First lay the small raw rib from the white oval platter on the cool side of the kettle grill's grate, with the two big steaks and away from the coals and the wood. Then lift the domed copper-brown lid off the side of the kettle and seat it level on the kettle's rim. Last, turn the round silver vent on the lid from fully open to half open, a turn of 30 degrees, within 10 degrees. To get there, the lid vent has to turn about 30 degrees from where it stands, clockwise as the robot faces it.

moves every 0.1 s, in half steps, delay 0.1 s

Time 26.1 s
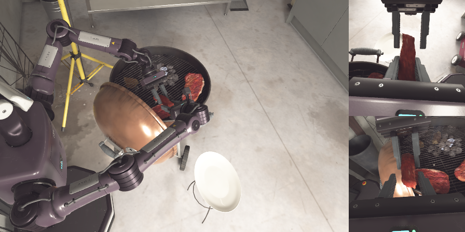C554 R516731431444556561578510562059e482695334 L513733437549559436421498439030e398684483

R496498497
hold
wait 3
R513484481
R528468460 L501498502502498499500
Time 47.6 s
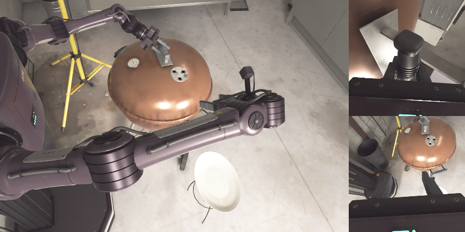C554 R545651376457566562587511548062e484611304 L515719506585547475552416518033e395679478

L497496493498500501514
hold
L495496494499500503500
hold
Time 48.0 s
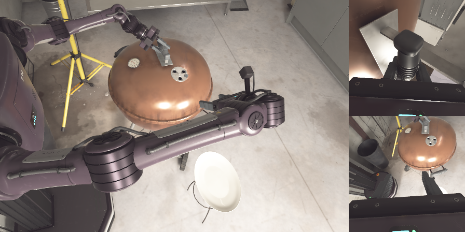C554 R545650375457566562587511548062e484611304 L515717506585546475551416518046e396678478

hold
hold
hold
hold
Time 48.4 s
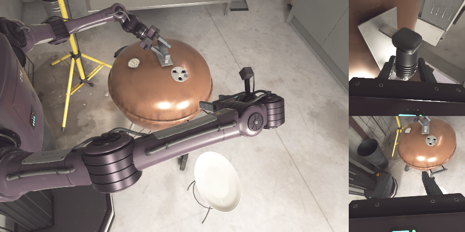C554 R545651375457566562587511548062e484612305 L515719506584547475552417518047e396678478

hold
hold
hold
L496496495
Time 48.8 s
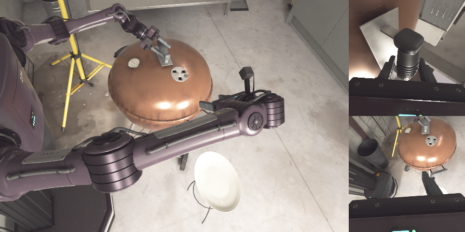C554 R545651375457566562587511548062e484612305 L514719506584548475552417518047e396678478

L495496494
hold
hold
hold
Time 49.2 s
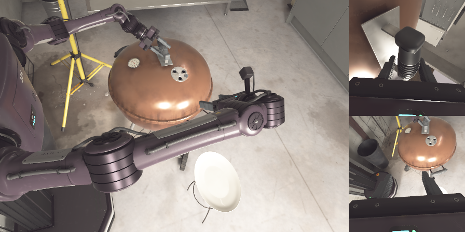C554 R545651375457566562587511548062e484612305 L514719505584548475553417518047e396678478

L475480503
L450464506
L442452490497494504500
L451450461493486508500
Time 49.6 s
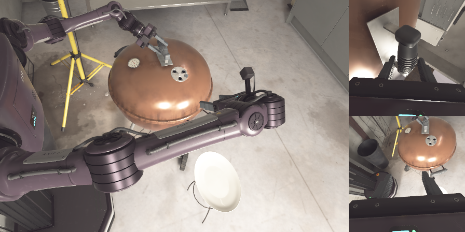C554 R545651375457566562587511548062e484612305 L509715507584548475553417518047e390678479

L482462433489480510500e454520486
L516478415487476510483e492538473
L542494414486472513500e537562456
L557506423489472514500e570570441
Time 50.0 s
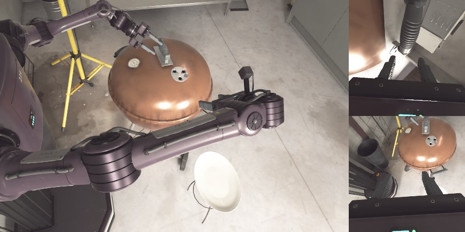C554 R544650375457566562587511548062e484612305 L505707494584552483555423532047e379683475

L567516435491472513500e591564431
L568522448490472516500e598550427
L565524459489472519500e599530434
L559524470490474520500e594514441
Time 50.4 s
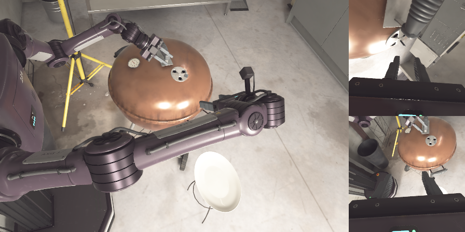C554 R545651376457566562587511548062e484612305 L519711480579561496554433551030e397697461

L549524482490476520500e584502449
L539522488488476521500e576490460
L531518495489476523500e571482467
L524514500489476523500e566476471
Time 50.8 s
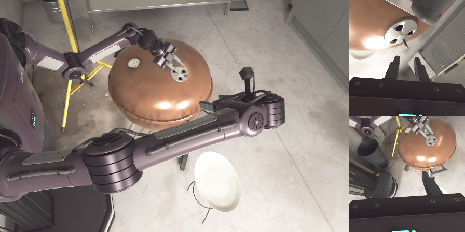C554 R545651375457566562587511548062e484612305 L532717475567574505552449569030e418697447

L516510501487478524500e561472476
L512506501487478524500e557468480
L506504504487478524500e552466484
L503504505488480526500
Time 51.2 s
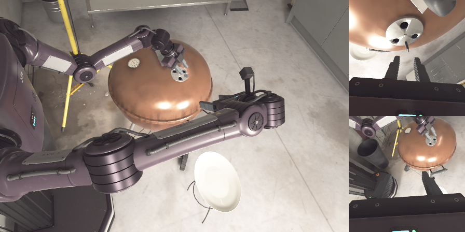C554 R545651375457566562587511548062e484612304 L536720476551586507547466582030e431691441

L499502507488482526500e546458498
L496498506487482524500
L495498503490484520500
L495496503492488515500e523468502
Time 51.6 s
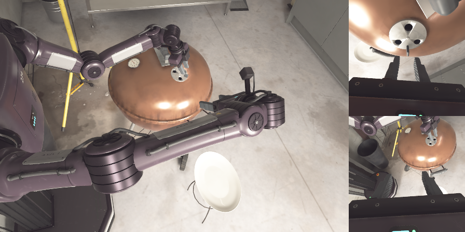C554 R545651375457566562587511548062e484612304 L536721477532595503540483590030e439683441

L495498503
L497498499501498502500
hold
hold
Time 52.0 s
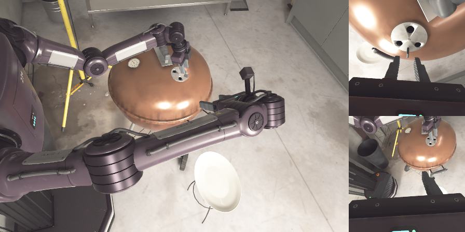C554 R545650375457566562587511548062e484612304 L536721478527596502537488592030e440682441

hold
hold
L497498499
hold
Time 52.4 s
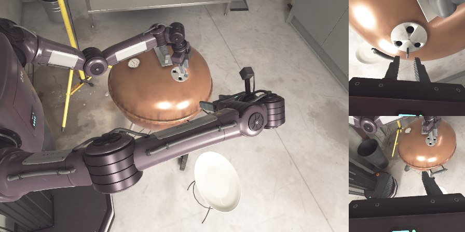C554 R545651375457566562587511548062e484612304 L536721478527596502537487592030e440682441

hold
L504522500
L514546502e509486505
L514550502e512486501
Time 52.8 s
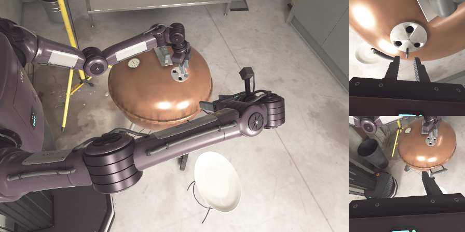C554 R545650375457566562587511548062e484612304 L537725478527596502537488592030e440681441

L511536499
L504518498
hold
L495498498
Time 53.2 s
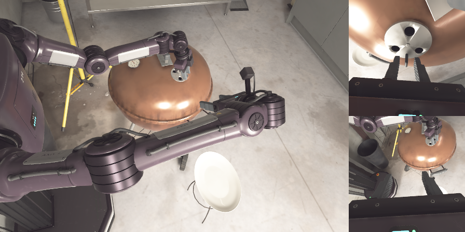C554 R545651375457566562587511548062e484612304 L540732478527596502537488592030e441680441

L495496498500498500470
L496498497
hold
hold
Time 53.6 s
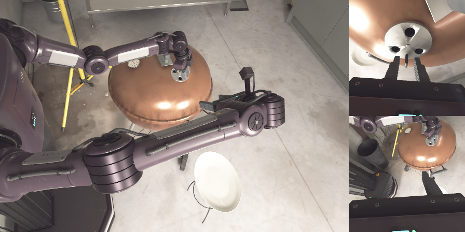C554 R545650375457566562587511548062e484612304 L540732479527596502536488593029e441680441

hold
hold
hold
hold
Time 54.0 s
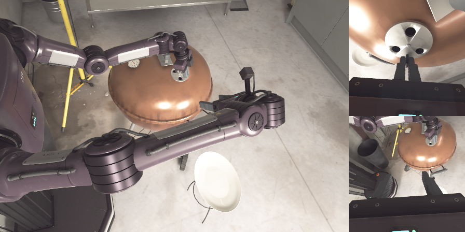C554 R545651375457566562587511548062e484612304 L540732478527596502536488592006e441680441

hold
hold
L497494499
hold
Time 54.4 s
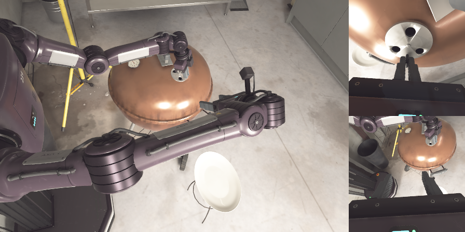C554 R545651375457566562587511548062e484612304 L540732478527596502536488592006e441680441

hold
L496494495500508500500
L495496494498516501500
L493496490495524504500
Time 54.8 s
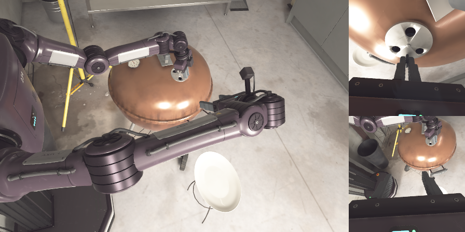C554 R545651375457566562587511548062e484612304 L540732478526596501538488592006e441680441

L490496489495532504500
L490496489494534505500
L489496490494534505500
L489496490495534504500
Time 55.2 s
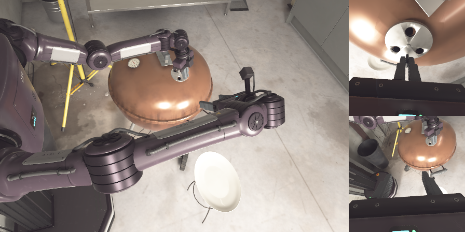C554 R545650375457566562587511548062e484612304 L538732476521597491560494580006e445671445

L489496490495532504500
L490496493495524504500
L491496495497518504500
L491496495
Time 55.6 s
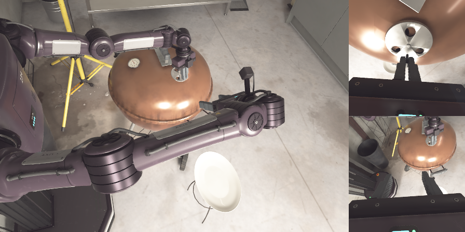C554 R544650375457566562587511548062e484612305 L537732475515598484575499566006e449659448

hold
hold
hold
L491494495500502500522
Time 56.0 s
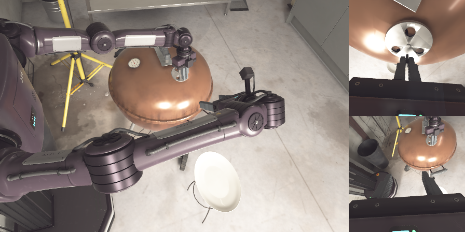C554 R545651375457566562587511548062e484612305 L537732475514598484577500564006e449658448

hold
hold
hold
hold
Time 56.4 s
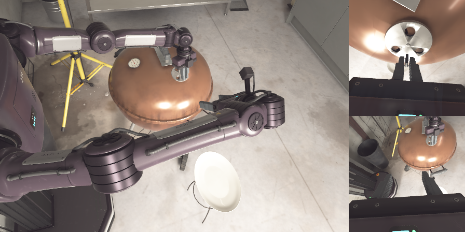C554 R545650375457566562587511548062e484612305 L538732475514598483577500563017e449658448

hold
L488492497e495516494
L485468501
L481442502
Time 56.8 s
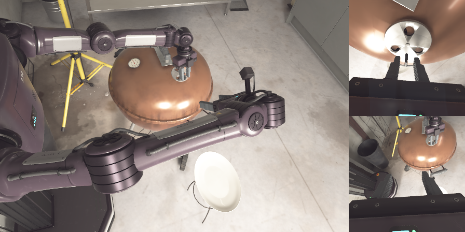C554 R545650375457566562587511548062e484612304 L537731475513598483578500563028e448662447

L479418508
L478408510
L482418508
L486438504500500500500
